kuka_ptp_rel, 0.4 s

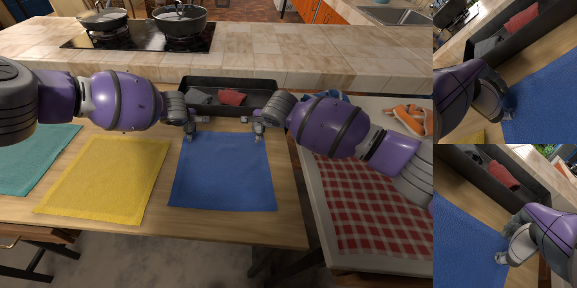R joints 88 33 -77 80 -144 61 -122, 635 -140 821, 0 -1 -100, 100 -3 0, 32, tips 15 24 124, 21 70 125, 4 70 125, -12 71 121. L joints 115 22 -121 76 52 -42 80, 640 90 820, 0 0 -100, -100 3 0, 31, tips 15 -24 124, 21 -70 126, 4 -70 126, -13 -70 122. Torso joints 425. Base. Head 0 49. Camera 167 0 1304, 66 0 -75, 0 -100 0

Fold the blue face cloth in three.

R: PTP_REL {A1 -0.17, A2 -0.23, A3 -0.07, A4 -0.47, A5 -0.15, A6 -0.33, A7 -0.02}
R: GRIP(31.3)
L: PTP_REL {A1 -0.37, A2 -0.12, A3 0.02, A4 -0.41, A5 -0.19, A6 0.22, A7 0.00}
L: GRIP(31.5)
